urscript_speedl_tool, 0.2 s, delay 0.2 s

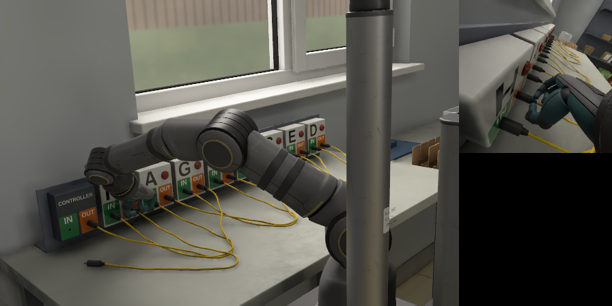R -243 441 1144, -25 91 34, 80 0 59, 3, tips 14 28 89, 16 50 91, 5 36 59. Base. Camera 487, -2 25 97, 100 6 0

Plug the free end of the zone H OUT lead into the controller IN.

speedl(in_tool([-0.041, -0.029, -0.094, 0.24, 0.04, -0.43]), a=5)
rq_move(219)
set_thumb([-0.005, 0.008, -0.003])
set_index([0.000, 0.000, 0.000])
set_middle([0.000, 0.000, 0.000])
set_base([0.000, 0.000, 0.00])
